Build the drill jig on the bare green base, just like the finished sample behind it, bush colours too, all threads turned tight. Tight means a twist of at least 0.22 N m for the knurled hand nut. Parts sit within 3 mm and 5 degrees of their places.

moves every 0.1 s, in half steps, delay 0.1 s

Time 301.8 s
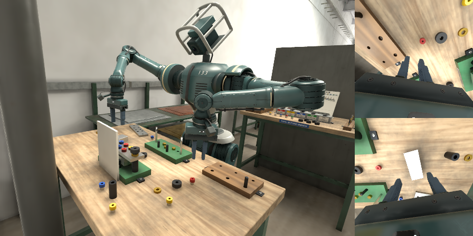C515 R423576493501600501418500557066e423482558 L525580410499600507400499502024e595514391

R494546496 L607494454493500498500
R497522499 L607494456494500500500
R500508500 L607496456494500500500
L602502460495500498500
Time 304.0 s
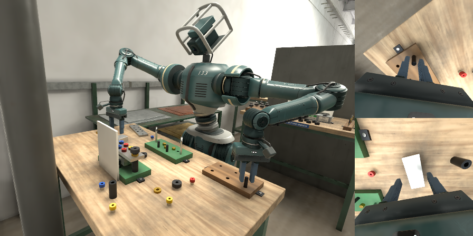C515 R422585492500600500417500556066e420487553 L562591394500600500400500502024e632517416

hold
L498500501500500500476
hold
hold
hold
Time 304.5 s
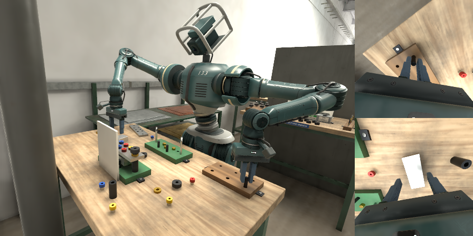C515 R422585492500600500417500556066e420487553 L562591394500600500400500502012e632517416

hold
hold
L501476502
L498454505503500501500
L478446527513500500500
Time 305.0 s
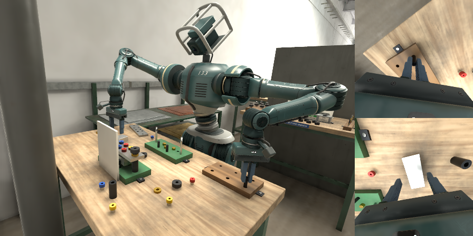C515 R422585492500600500417500556066e420487553 L562589394500600500400500502011e632517416

L455450552521500499500
R500500500 L438458571525500500500
L431464580527500499500
L429468582525500500500
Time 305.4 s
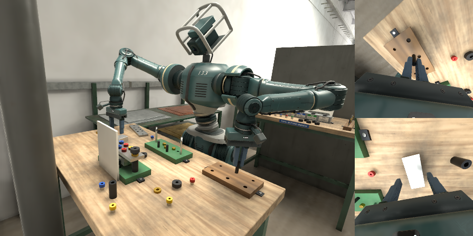C515 R422585492500600500417500556066e420487553 L554579404500599512400500502011e628517411

L428470583522500501500
Re499500498 L429470580515500501500e428484447
L428470579511500500500e417478447
L427470577e410474449
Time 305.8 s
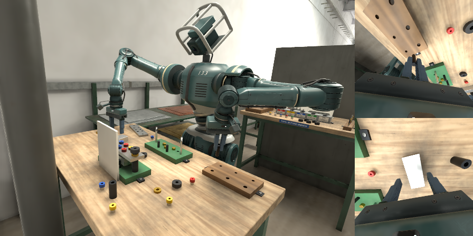C515 R422585492500600500417500556066e420487553 L540572421501596527400500502011e613515400

L427472577
L427472577496498501500
L427472575492500501500
L426474573490500501500
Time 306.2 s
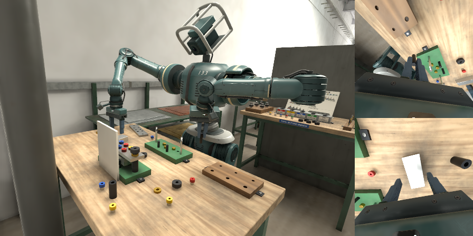C515 R422585492500600500417500556066e420487553 L525566438501596527400501501011e591510390

L426480573488500502500e354458496
L429502570484500502500e351462510
L435530561480500503500e354478524
L453564542479500501500e378506526
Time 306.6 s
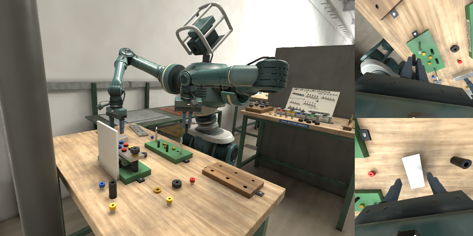C515 R422585492500600500417500556066e420487553 L510563453501598518400501502011e560502389

L475588519479500501500e409524524
L491588505484500502500e440532517
L497570499488500502500
L499544498
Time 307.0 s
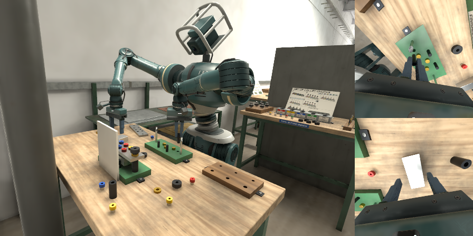C515 R422585492500600500417500556066e420486553 L503578459501600503400501502011e539505394

L501522497
L502508499
L500504500498500501500
hold
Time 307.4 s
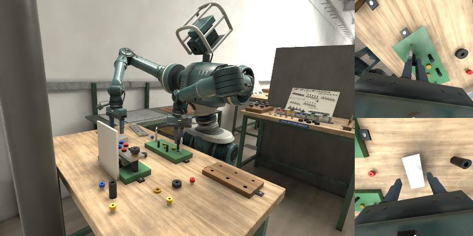C515 R422585492500600500417500556066e420486553 L503585458500600501400500502011e537508395

hold
hold
L501502502498500501500
L501506504
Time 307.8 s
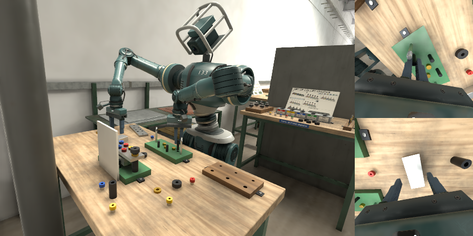C515 R422585492500600500417500556066e420486553 L503585459500600500400500501011e537508395

L501508504498500501500
L501508502
L500508500
L500512500
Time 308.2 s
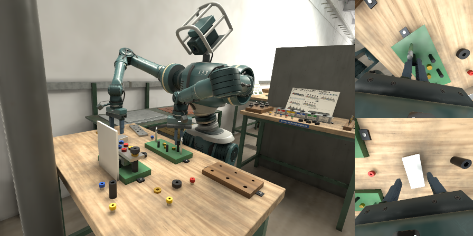C515 R422585492500600500417500556066e420486553 L503587459500600498400500501011e535509396

L500520500
L500528500
L500520500
hold
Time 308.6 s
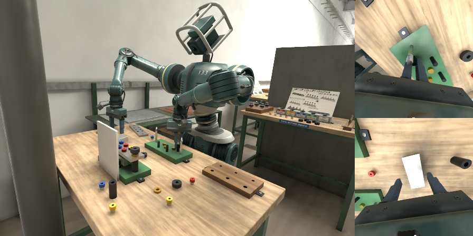C515 R422585492500600500417500556066e420486553 L504591459500600498400500502011e535512396

hold
L500504500500500500510
L500504500500500500508
hold
hold
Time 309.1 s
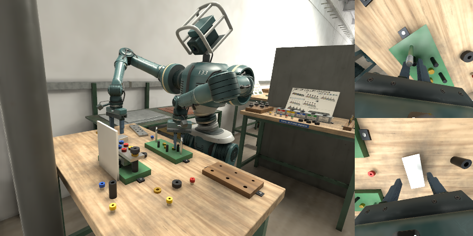C515 R422585492500600500417500556066e420486553 L504591459500600498400500502019e534512396

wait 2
R499512503501498502500
R498528505
R498554505
R499570503
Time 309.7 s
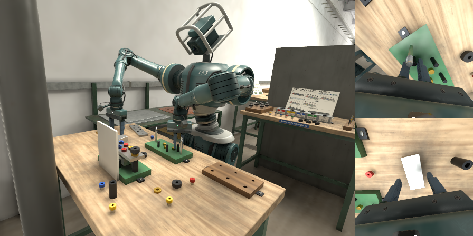C515 R422588492499600500417499555066e420487552 L504591459500600498400500502019e534512396

R501556502
R500526500498500501500
R499506498
hold
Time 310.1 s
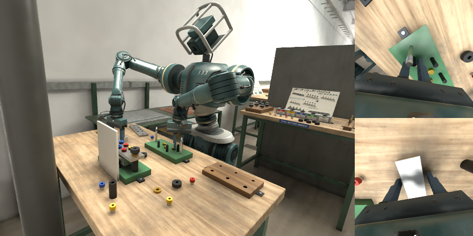C515 R422599493499600500417499555066e418492547 L503591459500600498400500502019e534512396

hold
R500500500500500500460
R500500500500500500460
R500500500500500500460
